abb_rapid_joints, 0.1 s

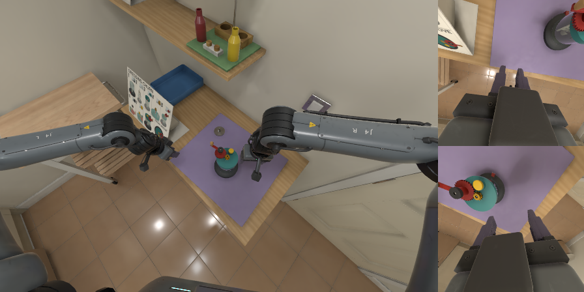R joints 104 26 -109 112 -72 2 170, 441 -97 1118, 9 1 -100, 9 -100 -1, 70. L joints 96 60 -112 120 -57 -13 112, 455 247 1065, 26 -18 -95, -55 -83 0, 24. Torso joints 649. Base. Camera 221 8 1680, 43 6 -90, 13 -99 0
T_ROB_R: MoveAbsJ [104.1,25.9,-109.0,112.4,-72.3,2.0,170.3], vmax, fine, tool0;
T_ROB_R: g_MoveTo 70.4;
T_ROB_L: MoveAbsJ [95.9,60.3,-111.9,120.0,-57.0,-12.8,111.9], vmax, fine, tool0;
T_ROB_L: g_MoveTo 24.4;
Set_torso [648.7];
Set_base [0.0,0.0,0.0];

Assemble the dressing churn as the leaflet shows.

T_ROB_R: MoveAbsJ [105.8,28.2,-109.9,114.0,-73.0,7.2,170.8], vmax, fine, tool0;
T_ROB_L: MoveAbsJ [95.8,60.3,-112.0,119.9,-57.0,-12.8,111.9], vmax, fine, tool0;
Set_base [0.0,0.3,0.0];
